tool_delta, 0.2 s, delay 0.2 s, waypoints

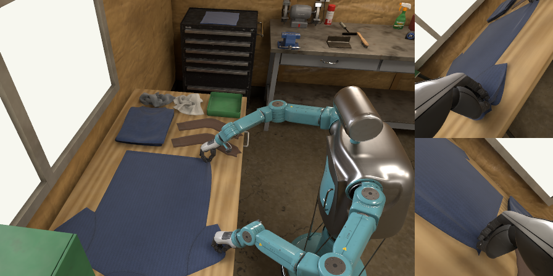R 10 1143 1194, -1 100 0, -99 -1 13, 0, tips 15 43 122, 20 56 124, 4 53 123. L 71 1144 682, -1 100 0, 93 1 -37, 0, tips 15 -47 121, 23 -56 124, 6 -56 124. Base. Camera 1979, 0 64 77, 100 -1 0

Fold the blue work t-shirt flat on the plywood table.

R500485489502501501500t505532482i500478489m501491496 L503515488499500500500t504472484i496521489m500511495 B501500500
